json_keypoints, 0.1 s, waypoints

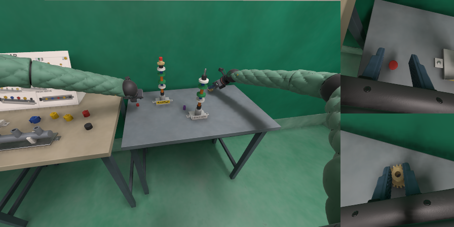R 1022 -507 29, 61 36 -71, 50 -87 0, 20. L 912 74 67, 70 -5 -71, -7 -100 0, 45. Camera 148 -18 545, 76 -14 -64, -18 -98 0
{"right": {"points": [948.6, -550.2, 113.9, 1011.8, -489.9, 29.1, 1032.0, -524.8, 29.0]}, "left": {"points": [827.2, 80.0, 152.1, 909.5, 41.7, 67.2, 913.9, 106.1, 67.1]}}

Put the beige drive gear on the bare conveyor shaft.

{"right": {"points": [944.8, -547.6, 126.0, 1010.6, -492.0, 41.1, 1025.2, -517.3, 40.9]}, "left": {"points": [827.1, 80.6, 151.9, 909.3, 41.9, 67.1, 914.2, 106.2, 67.0]}}
